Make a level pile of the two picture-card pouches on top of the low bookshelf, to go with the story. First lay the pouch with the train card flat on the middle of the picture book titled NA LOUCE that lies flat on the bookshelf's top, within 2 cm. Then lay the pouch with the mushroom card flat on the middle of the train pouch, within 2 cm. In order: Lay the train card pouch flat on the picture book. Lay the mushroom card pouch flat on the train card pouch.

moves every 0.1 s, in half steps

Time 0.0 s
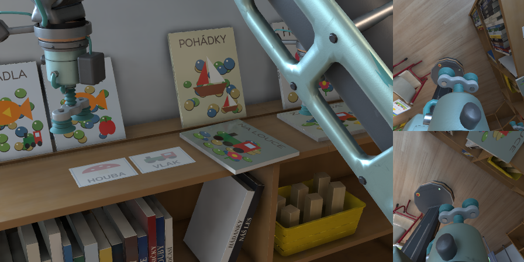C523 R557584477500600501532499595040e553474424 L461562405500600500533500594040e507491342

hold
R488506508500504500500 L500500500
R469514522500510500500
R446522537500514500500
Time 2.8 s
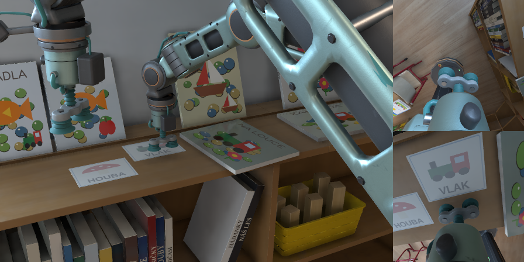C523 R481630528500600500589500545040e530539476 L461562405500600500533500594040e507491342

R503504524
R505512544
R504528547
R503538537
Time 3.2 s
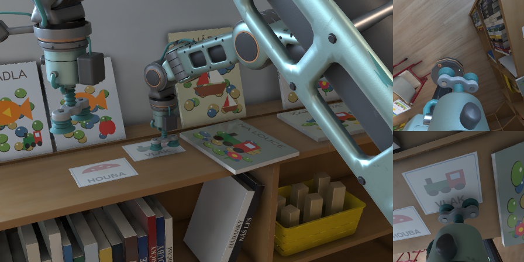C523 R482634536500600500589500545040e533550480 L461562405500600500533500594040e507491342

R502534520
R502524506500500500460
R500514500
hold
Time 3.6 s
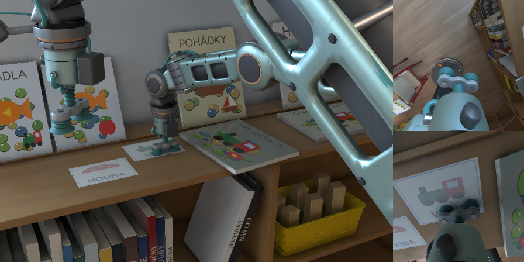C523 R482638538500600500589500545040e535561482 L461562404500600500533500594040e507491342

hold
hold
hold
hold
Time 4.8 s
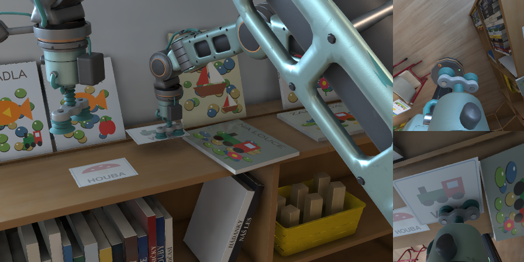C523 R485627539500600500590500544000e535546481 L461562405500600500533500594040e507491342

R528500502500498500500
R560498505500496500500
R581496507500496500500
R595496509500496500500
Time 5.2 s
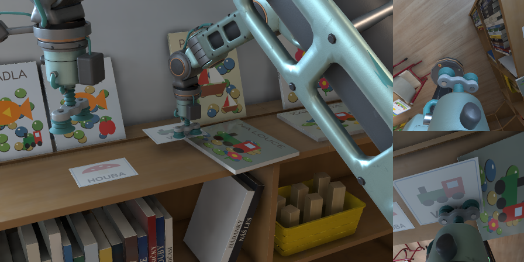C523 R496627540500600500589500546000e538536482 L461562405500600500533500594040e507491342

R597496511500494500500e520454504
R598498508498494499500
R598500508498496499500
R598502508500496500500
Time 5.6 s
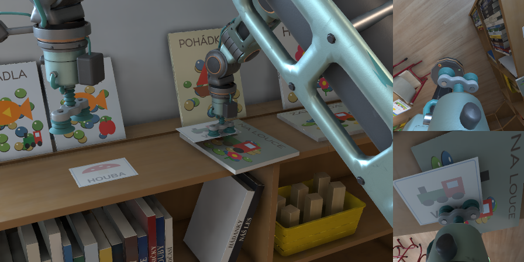C523 R517627542500600500587500550000e543527483 L461562405500600500533500594040e507491342

R597506509500494500500
R588514507499494498500
R560532505
R528544504499498498500
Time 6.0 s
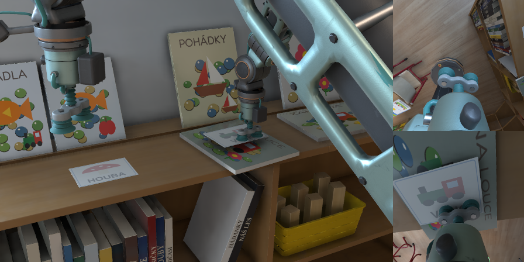C523 R536632544500600500585500553000e548525486 L461562404500600500533500594040e507491342

R509538502
R502524499500498500530
R500510500
R500510500
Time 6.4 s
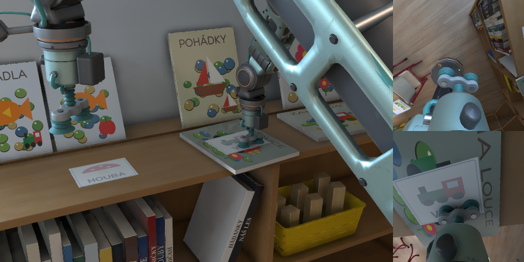C523 R537635544500600500584500554040e548529487 L461562404500600500533500594040e507491342

R500510500500500500500
hold
hold
hold
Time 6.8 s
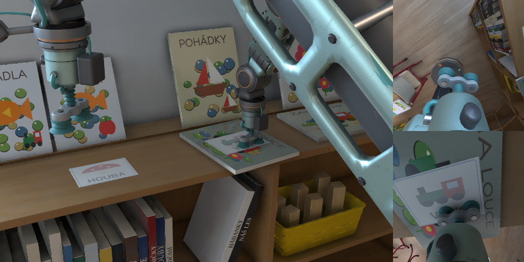C523 R537636544500600500584500554040e548530487 L461562404500600500533500594040e507491342

hold
hold
R496484499
R486466494500502500500
R457466482
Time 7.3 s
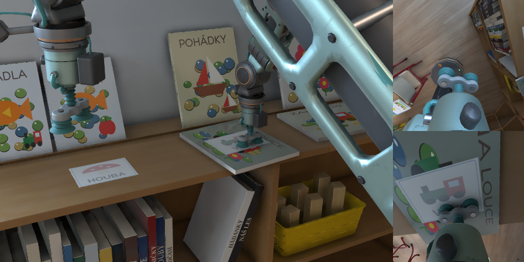C523 R536633543500600500584500554040e547527486 L461562405500600500533500594040e507491342

R431472471500504500500
R412478464
R404484460500504500500
R404490458
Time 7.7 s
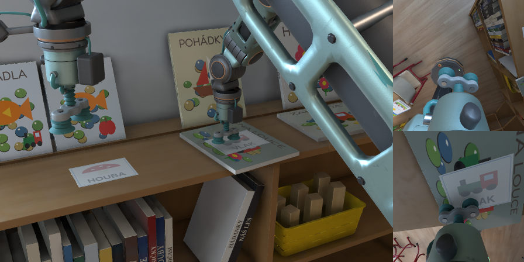C523 R517628536500600500586500551040e540523480 L461562405500600500533500594040e507491342

R404492458500504500500
R402492458
R400494457500502500500
R402496458500504500500
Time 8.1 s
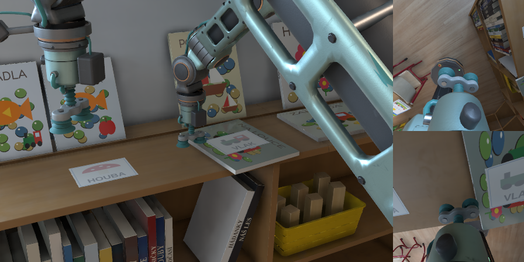C523 R498626527500600500587500549040e532526473 L461562405500600500533500594040e507491342

R402496458
R402498458501504502500
R402502458
R404504458500502500500
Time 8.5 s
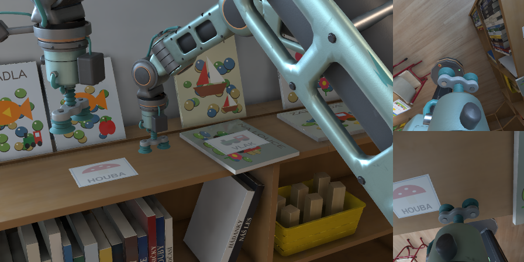C523 R477626518500600500588500547040e526534469 L461562405500600500533500594040e507491342

R409508460500504500500
R424512468
R443514475
R468512484
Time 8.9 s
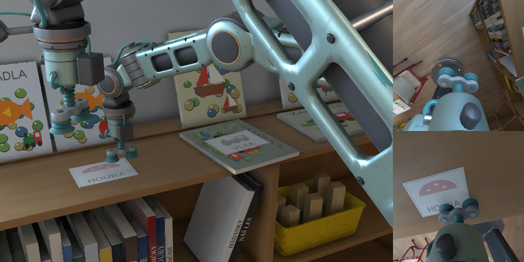C523 R457629509501600499589500545040e521549466 L461562405500600500533500594040e507491342

R486510494502500501500
R496506499
hold
hold
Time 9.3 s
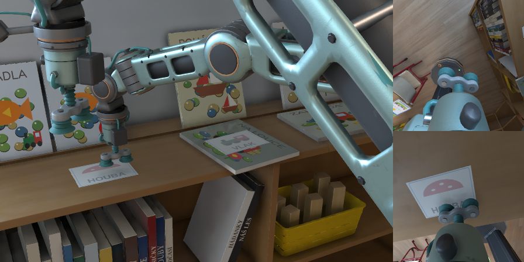C523 R455630508500600500589500545040e520552465 L461562405500600500533500594040e507491342

hold
R498524494
R497544490
R498542492
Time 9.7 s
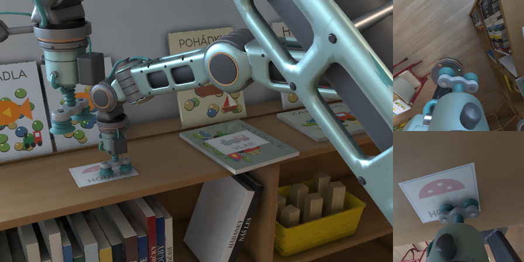C523 R455636507500600500590500545040e520556465 L461562405500600500533500594040e507491342

R499526496500500500460
R499514498
hold
R500504500
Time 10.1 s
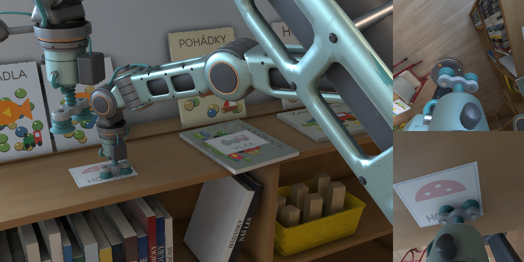C523 R455639507500600500590500545000e520560464 L461562405500600500533500594040e507491342

hold
hold
R502476501
R505450503
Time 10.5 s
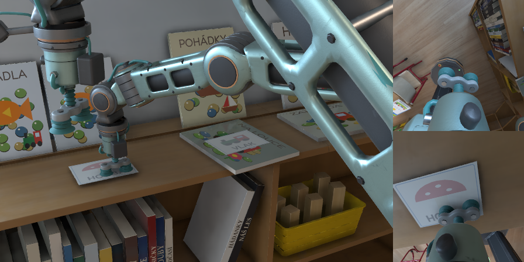C523 R455635507500600501590500545000e520557464 L461562405500600500533500594040e507491342

R510440505
R516448506
R512470505
R503490503
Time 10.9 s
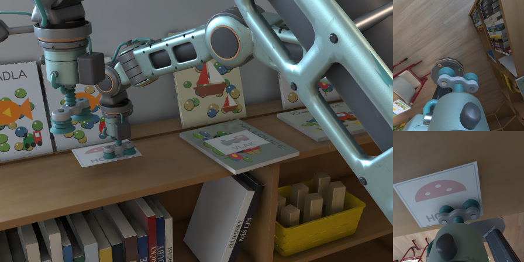C523 R457626508500600501589500545000e520545465 L461562404500600500533500594040e507491342

hold
hold
R526498511
R556498525
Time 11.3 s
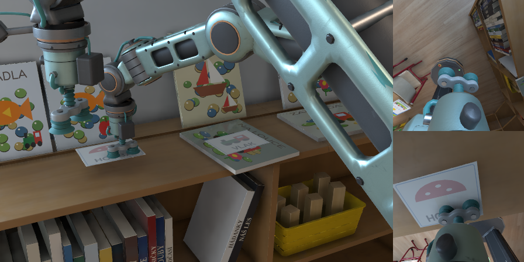C523 R461626510500600501589500545000e521543465 L461562405500600500533500594040e507491342

R575498534498498501500
R587498539498496501500
R592498542500496500500e523456514
R592498543500496500500
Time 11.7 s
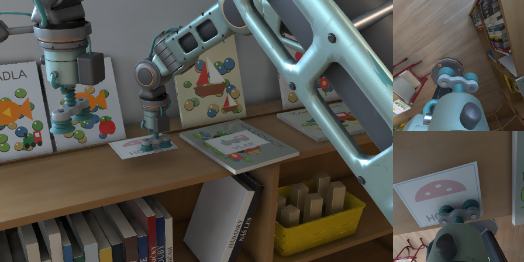C523 R478626518499600500588500547000e526531469 L461562405500600500533500594040e507491342

R589498540
R590498542499498498500
R592500542499496498500
R592500542
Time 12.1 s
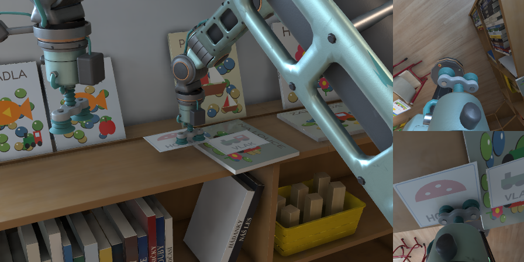C523 R500626528500600500587500549000e533525474 L461562405500600500533500594040e507491342

R590500542500496500500
R590500542500496500500
R589500540499496498500
R592502542
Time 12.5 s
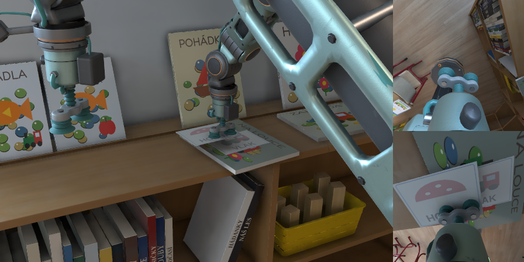C523 R520626538500600500586500552000e541523480 L461562405500600500533500594040e507491342

R589510540500498500500
R584518538500496500500
R558530527
R529542514500498500500
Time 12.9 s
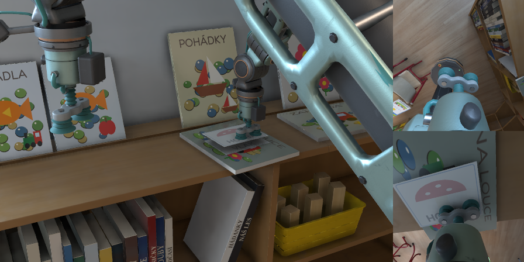C523 R535630545500600500585500553000e548526486 L461562405500600500533500594040e507491342

R510536505
R502522501500498500530
R500510500
R499506498500500500500
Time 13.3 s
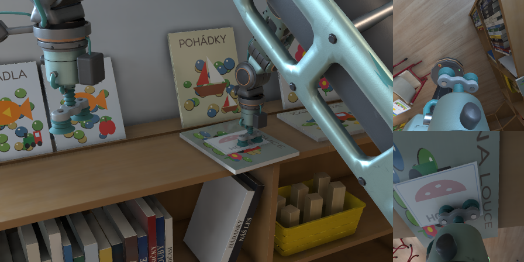C523 R536635545500600500584500554000e548530488 L461562404500600500533500594040e507491342

hold
hold
hold
R500502500
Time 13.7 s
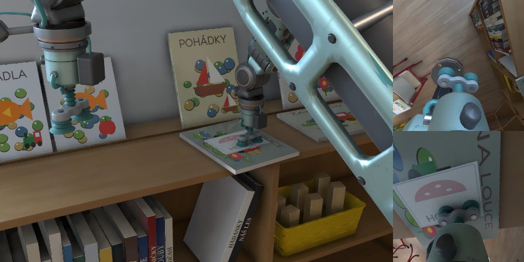C523 R536635545500600500584500554040e548530488 L461562404500600500533500594040e507491342

hold
hold
R499484498
R501462496
R508440483
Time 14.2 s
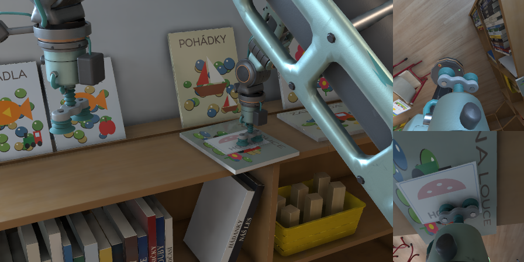C523 R536633545500600500584500554040e548527487 L461562405500600500533500594040e507491342

R514426469
R521424452
R525430438
R528438433
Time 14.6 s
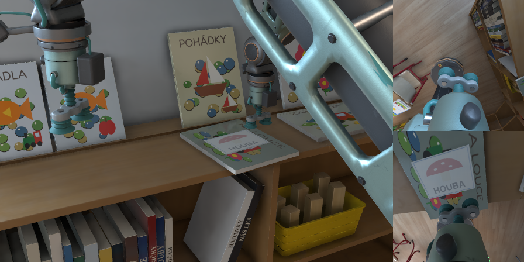C523 R541616535500600500584500554040e547510478 L461562405500600500533500594040e507491342

R528446433e490438445
R523458445e492454452
R517472458e496468466
R510486476e499484484
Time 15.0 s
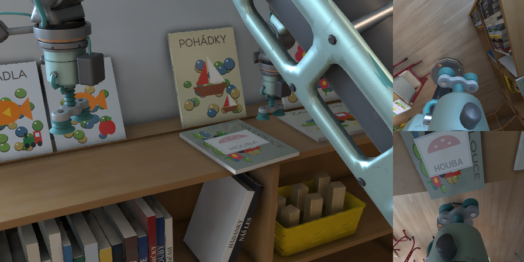C523 R546606523500600501584500554040e546499467 L461562404500600500533500594040e507492342

Re501496496
hold
hold
hold
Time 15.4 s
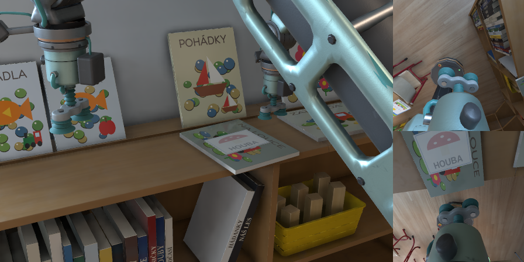C523 R546606523500600500584500554040e546498467 L461562405500600500533500594040e507492342

hold
hold
hold
hold
